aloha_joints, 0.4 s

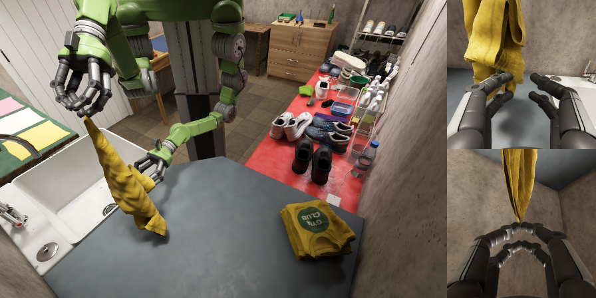R joints -18 48 56 53 118 132 48, 693 -65 1394, 81 2 -59, -2 100 0, 0, tips 18 -9 146, 18 7 145, -18 6 144, -18 -5 144. L joints -35 -14 30 93 -19 -32 124, 593 -90 1026, 92 -38 -11, -38 -93 0, 28, tips 18 22 147, 18 -22 146, -18 -22 146, -18 21 146. Torso joints 723. Base. Camera 1040 265 1621, -72 -9 -69, -8 100 -5
[-0.605, -0.243, 0.516, 1.619, -0.337, -0.559, 2.167, 0.22, 0.018, 0.022, 0.147, 0.018, -0.022, 0.146, -0.018, -0.022, 0.146, -0.018, 0.021, 0.146, -0.306, 0.838, 0.985, 0.933, 2.060, 2.303, 0.834, 0.00, 0.018, -0.009, 0.146, 0.018, 0.007, 0.145, -0.018, 0.006, 0.144, -0.018, -0.005, 0.144, 0.723, 0.000, 0.000, 0.000]

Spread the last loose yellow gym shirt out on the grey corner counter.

[-0.647, -0.232, 0.569, 1.625, -0.279, -0.704, 2.186, 0.21, 0.018, 0.021, 0.147, 0.018, -0.021, 0.146, -0.018, -0.021, 0.147, -0.018, 0.021, 0.146, -0.306, 0.839, 0.985, 0.932, 2.060, 2.303, 0.834, 0.00, 0.018, 0.002, 0.141, 0.018, -0.009, 0.138, -0.018, -0.008, 0.138, -0.018, 0.009, 0.137, 0.723, 0.000, 0.000, 0.000]
